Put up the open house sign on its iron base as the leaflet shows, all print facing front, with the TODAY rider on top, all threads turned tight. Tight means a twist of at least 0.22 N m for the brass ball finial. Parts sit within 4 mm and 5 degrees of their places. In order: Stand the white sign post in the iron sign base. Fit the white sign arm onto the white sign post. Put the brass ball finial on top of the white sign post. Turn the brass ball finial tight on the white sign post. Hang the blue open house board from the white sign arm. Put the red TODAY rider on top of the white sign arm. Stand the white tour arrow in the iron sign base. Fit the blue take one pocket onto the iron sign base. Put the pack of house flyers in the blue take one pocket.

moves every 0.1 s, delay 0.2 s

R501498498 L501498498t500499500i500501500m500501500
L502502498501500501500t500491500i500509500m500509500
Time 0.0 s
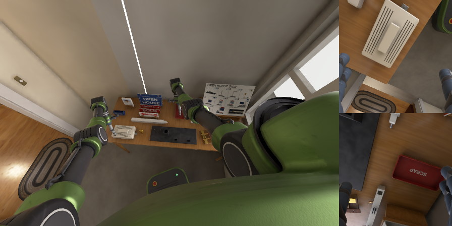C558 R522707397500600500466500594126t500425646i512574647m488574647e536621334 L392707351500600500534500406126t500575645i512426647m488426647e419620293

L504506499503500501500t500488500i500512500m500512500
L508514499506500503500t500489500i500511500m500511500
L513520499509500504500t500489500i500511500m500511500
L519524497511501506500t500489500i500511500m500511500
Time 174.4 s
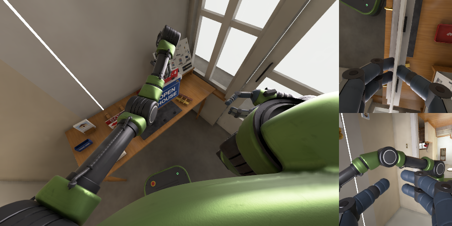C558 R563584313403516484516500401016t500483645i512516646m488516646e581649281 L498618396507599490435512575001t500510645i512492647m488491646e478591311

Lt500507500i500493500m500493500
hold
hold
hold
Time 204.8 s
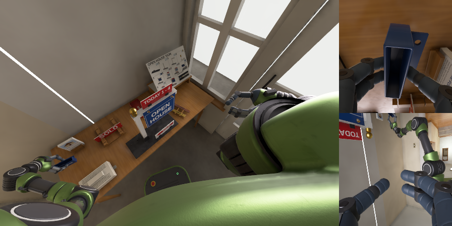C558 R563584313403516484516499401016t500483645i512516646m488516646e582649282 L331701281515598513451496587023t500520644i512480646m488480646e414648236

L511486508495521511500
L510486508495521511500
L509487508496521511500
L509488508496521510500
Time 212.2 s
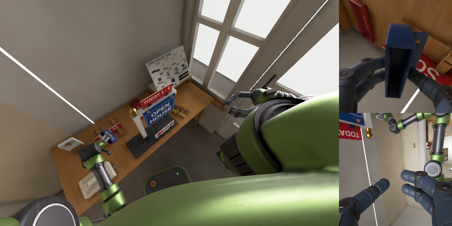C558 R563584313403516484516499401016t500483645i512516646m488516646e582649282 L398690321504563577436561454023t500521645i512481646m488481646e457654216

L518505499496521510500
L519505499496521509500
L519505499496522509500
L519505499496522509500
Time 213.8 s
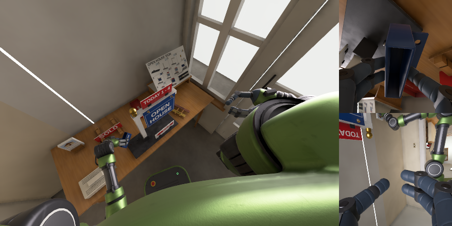C558 R563584313403516484516499401016t500483645i512516646m488516646e582649282 L425698319533584542408518535023t500521645i512481646m488481646e456653210

L517503497499520508500
L516503497499518507500
L515503497499516507500
L513502497499514506500
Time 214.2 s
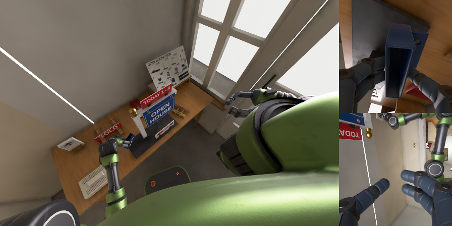C558 R563584313403516484516499401016t500483645i512516646m488516646e582649282 L431700318533589532418510556023t500521645i512481646m488481646e455653209

L513502497499513506500
L511504497499512505500
L510507497499511504500
L507510498500508503500
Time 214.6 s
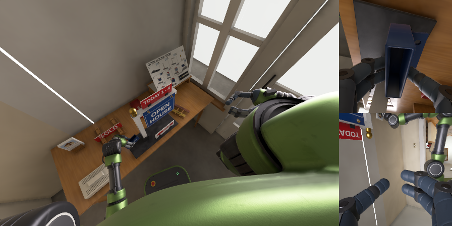C558 R563584313403516484516499401016t500483645i512516646m488516646e582649282 L436701317531592525428505569023t500521645i512481646m488481646e454653208

L505512498500506502500
L503512499
L501510499
hold
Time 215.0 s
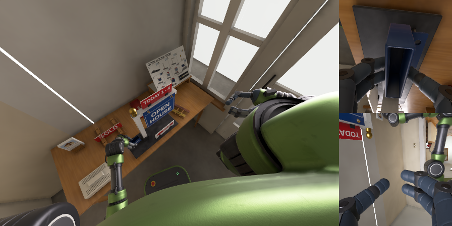C558 R563584313403516484516499401016t500483645i512516646m488516646e582649282 L438704317530593522434503575023t500521645i512481646m488481646e454652207

hold
hold
hold
L500501499500500501500
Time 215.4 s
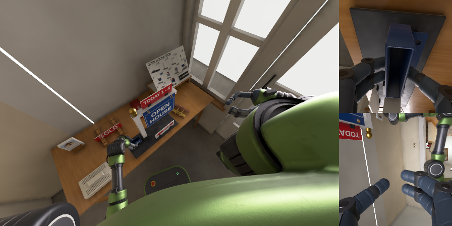C558 R563584313403516484516499401016t500483645i512516646m488516646e582649282 L438706317530593522435503576023t500521645i512481646m488481646e454652207

L500503499500499502500
L500505499501499502500
L500506499501499502500
L500507499
L500507499
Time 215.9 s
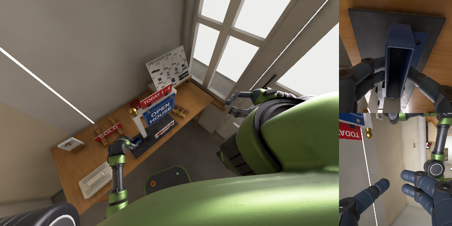C558 R563584313403516484516499401016t500483645i512516646m488516646e582649282 L438708317527594522434501575023t500521645i512481646m488481646e454652207

L500507499
L500506499
L499506499
L499507499
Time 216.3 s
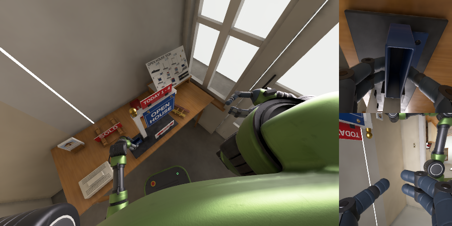C558 R563584313403516484516499401016t500483645i512516646m488516646e582649282 L438710317527594522434501575023t500521645i512481646m488481646e453652207

L499507499
L500507499
L500506499
L500506499
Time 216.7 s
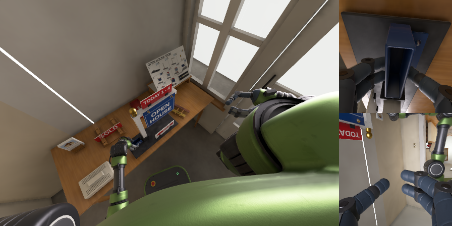C558 R563584313403516484516499401016t500483645i512516646m488516646e582649282 L438713317527594522434501575023t500521645i512481646m488481646e453652207

L500505499
hold
L499502499
hold
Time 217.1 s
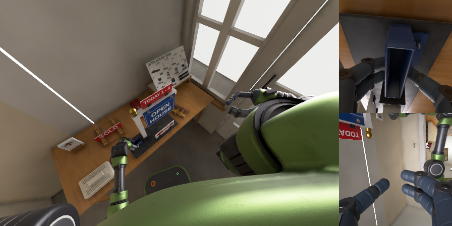C558 R563584313403516484516500401016t500483645i512516646m488516646e581649282 L438715317527594523434501575023t500521645i512481646m488481646e453652207

hold
L499500499
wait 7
Li500512496m500512496
Lt500493498i500506498m500506498
Lt500501500i500499500m500499500
Lt500502500i500498500m500498500
Lt500503500i500497500m500497500
Lt500503500i500497500m500497500
L500499500t500507500i500493500m500493500
